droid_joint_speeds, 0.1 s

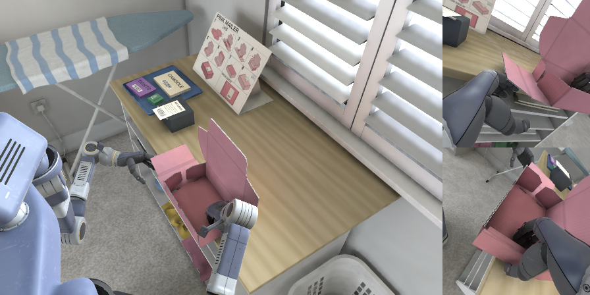R joints 20 52 -55 82 69 -86 -45, 478 -8 779, 0 -3 -100, 2 100 -3, 49, tips 15 16 125, 21 82 126, 4 78 126, -13 78 122, -28 79 109. L joints 91 10 -35 87 83 -96 -16, 389 323 764, 23 -90 -38, -97 -19 -13, 60, tips 15 -9 124, 20 -85 126, 4 -84 125, -13 -85 122, -27 -84 111. Torso joints 444. Base. Camera 181 -528 1773, 36 59 -72, 85 -52 -1

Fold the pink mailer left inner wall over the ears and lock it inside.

[0.00, 0.00, 0.00, 0.00, 0.00, 0.00, 0.00, 0.53, 0.000, 0.009, 0.000, 0.000, 0.022, 0.004, 0.000, 0.000, 0.000, 0.000, 0.000, 0.000, 0.000, 0.000, 0.000, -0.27, 0.34, 0.03, -0.21, 0.35, -0.15, -0.45, 0.43, -0.001, -0.046, 0.000, -0.001, 0.018, 0.000, 0.000, 0.013, -0.001, 0.000, 0.012, 0.000, 0.000, 0.000, 0.000, 0.000, 0.000, 0.000, 0.00]
